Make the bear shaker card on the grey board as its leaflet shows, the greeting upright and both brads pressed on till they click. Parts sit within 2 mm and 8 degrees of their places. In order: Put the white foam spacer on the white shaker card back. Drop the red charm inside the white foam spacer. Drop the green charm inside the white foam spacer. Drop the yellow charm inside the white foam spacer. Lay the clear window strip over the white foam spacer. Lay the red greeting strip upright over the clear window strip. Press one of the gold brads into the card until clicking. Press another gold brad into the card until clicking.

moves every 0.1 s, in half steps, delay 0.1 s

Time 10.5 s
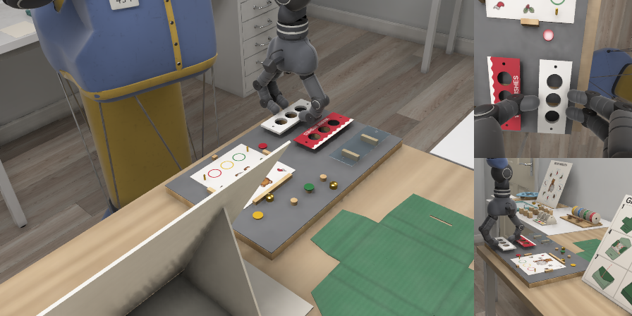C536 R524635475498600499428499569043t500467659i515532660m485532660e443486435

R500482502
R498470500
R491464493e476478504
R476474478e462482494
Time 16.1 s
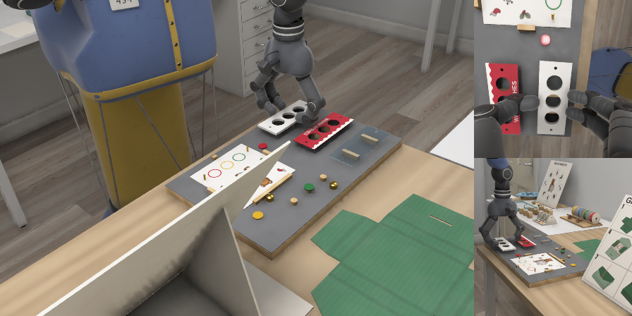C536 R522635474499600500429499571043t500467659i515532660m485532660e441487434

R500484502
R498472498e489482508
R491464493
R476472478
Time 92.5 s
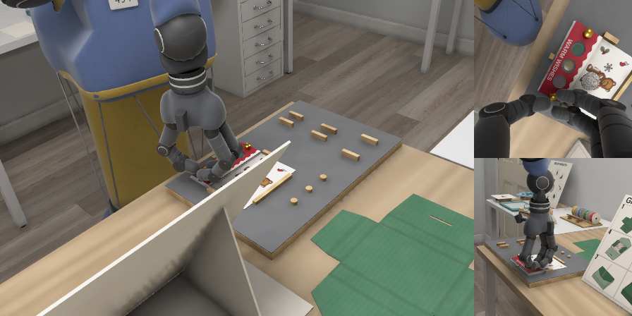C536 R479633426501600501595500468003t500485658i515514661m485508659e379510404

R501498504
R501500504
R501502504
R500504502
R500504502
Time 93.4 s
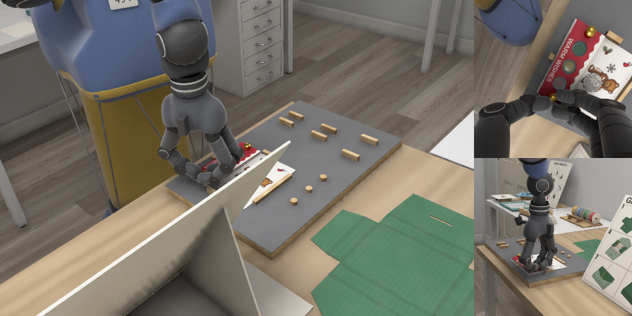C536 R479635427500600501595500468003t500485658i515514660m485508659e380511404

hold
R500504502
hold
R502504502
hold
R500498502
hold
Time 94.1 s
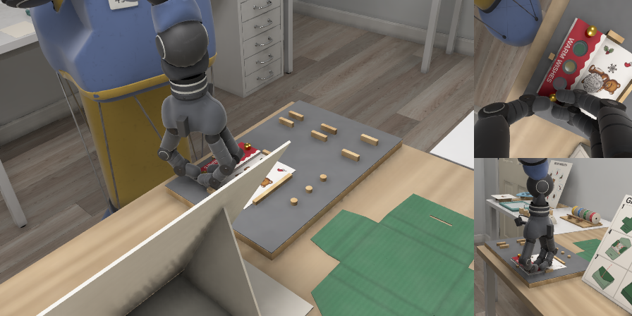C536 R479636427501600501595500468003t500485658i515514660m485508659e380512404

hold
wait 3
Rt500503499
R502498502498500500500t500502500i500497499
R502498502496500501500t500499500i500501500
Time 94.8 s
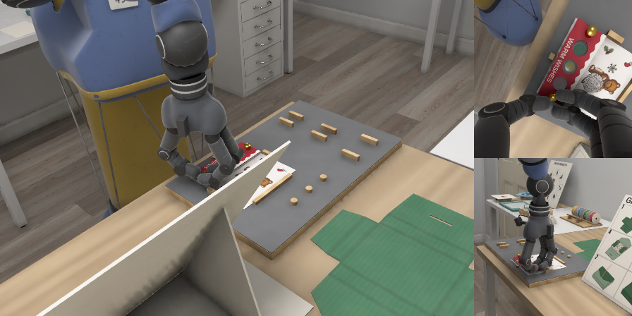C536 R479636427501600500595500468003t500485658i515514660m485508659e380511404

Rt500498500i500502500m500502500
R500500502t500497500i500504500m500504500
Rt500496500i500504500m500505500
Rt500498500m500506501
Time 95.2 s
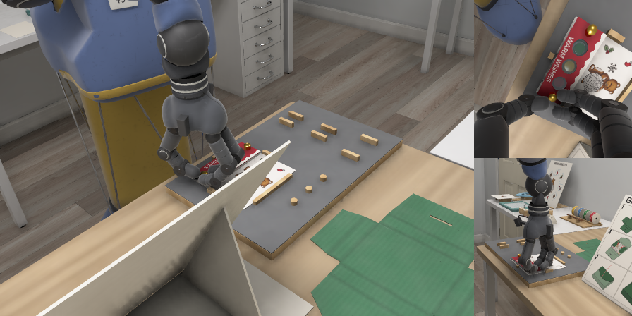C536 R479636426500600499595499468010t500482659i515517660m485511659e381511404

Ri500501500m500505501
Rm500504501
hold
hold
R501496504
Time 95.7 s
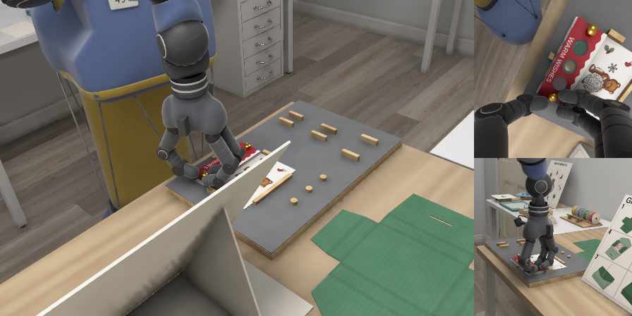C536 R479636426500600499595499468014t500481659i515518660m485517660e380511404

hold
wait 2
R502494502
R502486502
R500466502
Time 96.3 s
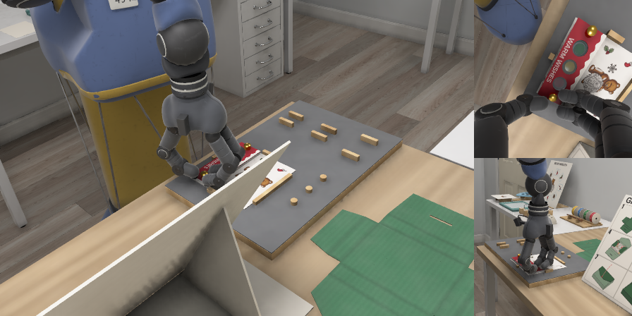C536 R479635427500600499595499468014t500481659i515518660m485517660e380510404

R498444502t500496500i500504500m500505500
R501426504t500488501i500512500m500513501e483464517
R503418504t500488501i500512500m500513501e483456521
R501424504t500492500m500509500e486450527
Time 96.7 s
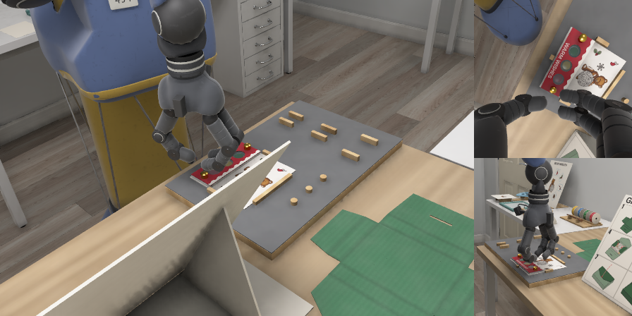C536 R479622427501600499595499468028t500474659i515525660m485525660e377502408

R500438502e492438534
R502458502e497454527
R502478502t500499500e496482511
R500492502
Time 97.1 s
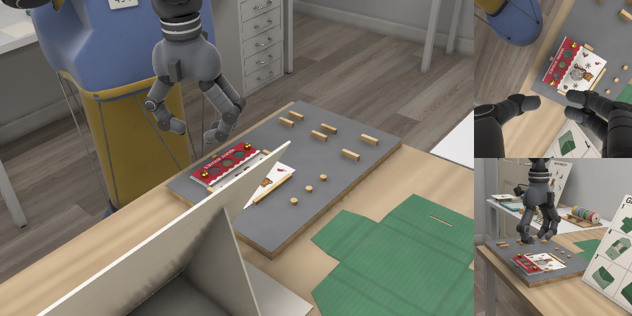C536 R480611427501600499595499468039t500468659i515530660m485530660e376493413

hold
hold
hold
hold
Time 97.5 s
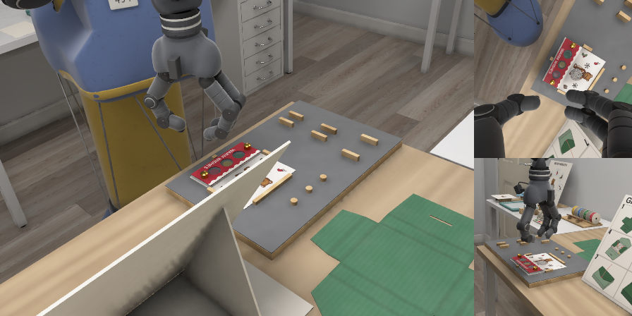C536 R479611426500600499595499468040t500468659i515530660m485531660e376492414

hold
hold
hold
hold
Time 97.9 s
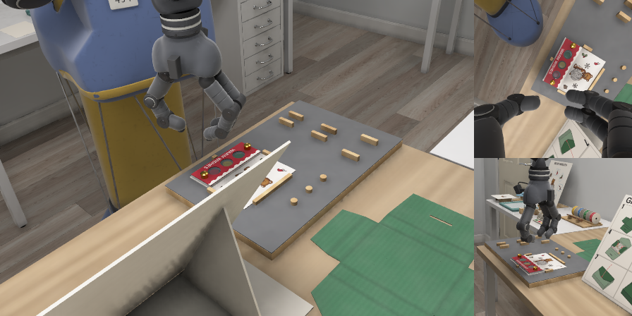C536 R479611427500600499595499468040t500468659i515530660m485531660e376492414

hold
hold
hold
hold
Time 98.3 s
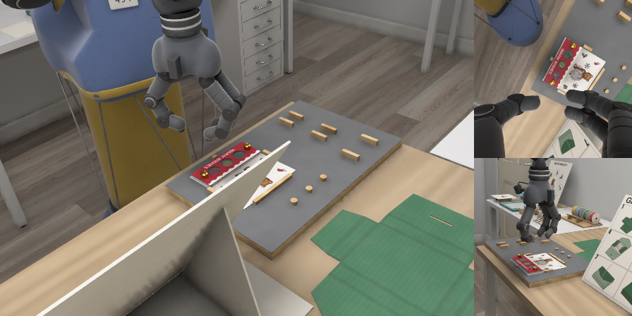C536 R479611427500600499595499468040t500468659i515530660m485531660e376492414

done
